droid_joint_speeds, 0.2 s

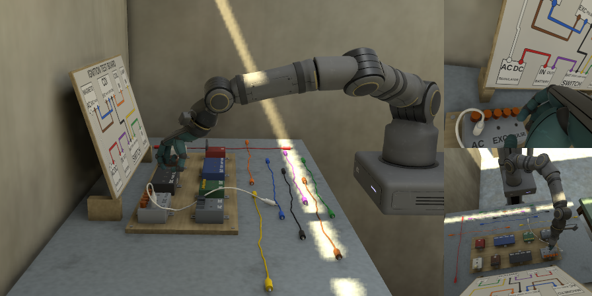R joints -48 66 -57 59 33 44 60, 667 174 120, 16 24 -96, 71 -70 -6, 12, tips 14 22 91, 14 57 91, 5 36 63. Torso joints 522. Base. Camera 536 1273 470, 1 -97 -26, -100 -1 1

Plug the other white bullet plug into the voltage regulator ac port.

[-0.06, -0.22, -0.08, 0.13, -0.09, 0.75, 0.27, 0.85, 0.000, 0.000, 0.000, 0.000, 0.000, 0.000, 0.000, 0.000, 0.000, 0.000, 0.000, 0.000, 0.00]
